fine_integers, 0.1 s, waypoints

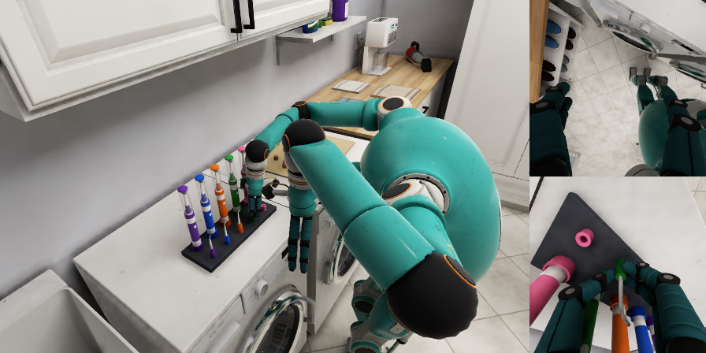R 482 -1 56, 14 9 -99, -45 89 1, 8, tips 0 -12 146, 12 13 145, -12 13 146. L 246 312 277, 0 1 -100, 0 -100 -1, 126, tips 0 75 145, 12 -74 147, -12 -74 147. Base. Camera 161 804 772, 26 -79 -55, -96 -26 -7
48177,-89,5591,-6815,29028,772,777,0,-1176,14572,1152,1280,14510,-1152,1342,14613,24578,31213,27684,-31325,-37,6,12610,0,7514,14545,1151,-7408,14654,-1152,-7408,14654,0,0,0

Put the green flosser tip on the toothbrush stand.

48193,-39,5475,-6830,28966,951,3176,0,-2381,14570,1152,2757,14655,-1151,2509,14660,24596,31240,27748,-31325,-37,-3,12610,0,7515,14544,1151,-7408,14653,-1151,-7408,14653,4,13,0
